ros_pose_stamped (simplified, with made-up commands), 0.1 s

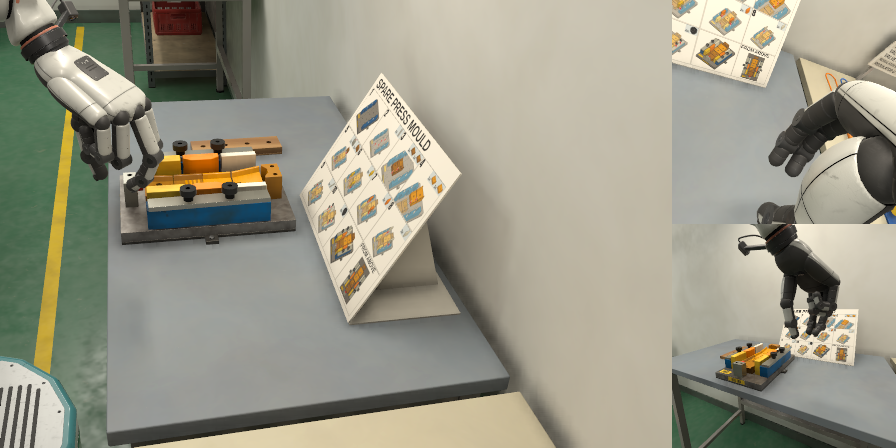R 481 -314 222, 0 0 -100, 85 -52 0, 40, tips 21 36 176, 34 97 178, 9 97 178, -14 57 94, -30 56 84. Base. Camera 517 -1344 750, 25 82 -52, 97 -25 6
pose: {position: {x: 0.4807, y: -0.3139, z: 0.2218}, orientation: {x: 0.872, y: 0.490, z: 0.000, w: 0.002}}
gripper: {position: 0.0402}
thumb: {thumb_x: 0.0210, thumb_y: 0.0357, thumb_z: 0.1763}
index: {index_x: 0.0336, index_y: 0.0969, index_z: 0.1778}
middle: {middle_x: 0.0086, middle_y: 0.0974, middle_z: 0.1778}
ring: {ring_x: -0.0139, ring_y: 0.0570, ring_z: 0.0938}
little: {little_x: -0.0304, little_y: 0.0557, little_z: 0.0841}
base: {forward: 0.0000, left: 0.0000, turn_left: 0.000}

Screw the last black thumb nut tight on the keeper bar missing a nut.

pose: {position: {x: 0.4810, y: -0.3133, z: 0.2217}, orientation: {x: 0.872, y: 0.489, z: -0.002, w: 0.004}}
thumb: {thumb_x: 0.0211, thumb_y: 0.0355, thumb_z: 0.1763}
middle: {middle_x: 0.0086, middle_y: 0.0974, middle_z: 0.1777}
ring: {ring_x: -0.0140, ring_y: 0.0575, ring_z: 0.0935}
little: {little_x: -0.0301, little_y: 0.0557, little_z: 0.0842}
base: {forward: 0.0000, left: -0.0001, turn_left: 0.000}
